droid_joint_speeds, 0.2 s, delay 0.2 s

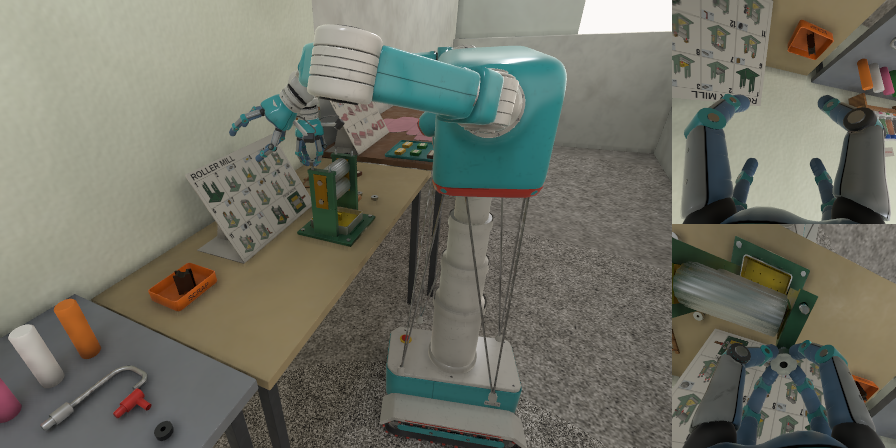R joints 94 15 -75 70 -88 89 -158, 469 37 258, 1 0 -100, 63 78 0, 21, tips 0 -17 122, 17 0 122, 0 17 122, -17 0 122. L joints 97 67 -85 121 -128 75 -135, 546 237 381, 77 10 -63, -53 66 -54, 96, tips 0 55 123, 55 0 123, 0 -55 123, -55 0 123. Torso joints 488. Base. Camera 152 1015 619, 22 -84 -49, -97 -22 -6

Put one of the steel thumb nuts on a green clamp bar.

[-0.03, -0.01, -0.02, 0.01, -0.02, -0.03, 0.01, 0.95, 0.000, 0.005, -0.004, 0.000, -0.005, 0.000, 0.000, 0.000, 0.000, 0.001, -0.005, 0.004, 0.00, 0.00, 0.00, 0.00, 0.00, 0.00, 0.00, 0.23, 0.000, 0.000, 0.000, 0.000, 0.000, 0.000, 0.000, 0.000, 0.000, 0.000, 0.000, 0.000, 0.000, 0.000, 0.000, 0.00]
